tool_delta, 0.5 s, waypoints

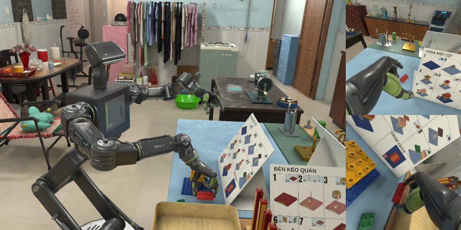R 144 672 1004, -1 95 -30, 100 0 -4, 39, tips 14 9 124, 15 81 125, 7 45 63, -10 43 55, -22 42 50. L 230 490 1480, 30 76 -57, -89 1 -46, 53, tips 15 0 125, 15 -94 125, 6 -43 74, -10 -40 66, -21 -39 59. Base. Camera 739, 1 33 94, 100 -3 0

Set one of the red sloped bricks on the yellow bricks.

R497500457492500474485t501523497i502477496m500500501r500500500l500500500 L500500500500500500499t501500500i500499500m500500500r500501500l500500500 B500500500
